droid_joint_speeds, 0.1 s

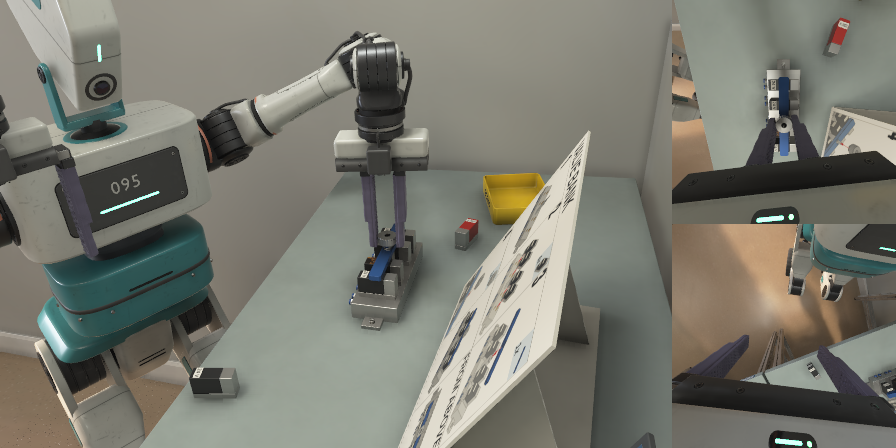R joints 155 40 -116 103 -40 100 -124, 340 -190 193, 0 0 -100, 0 100 0, 128. L joints 124 46 -106 90 113 -99 -8, 473 264 87, 1 -1 -100, 77 64 0, 28. Torso joints 198. Base. Camera 1043 -261 532, -70 53 -47, 64 76 -9

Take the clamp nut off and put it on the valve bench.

[0.00, 0.00, 0.00, 0.00, 0.00, 0.00, 0.00, 0.00, 0.21, -0.02, -0.30, 0.01, 0.15, 0.16, 2.15, 1.00, -0.001, 0.000, 0.000, 0.00]
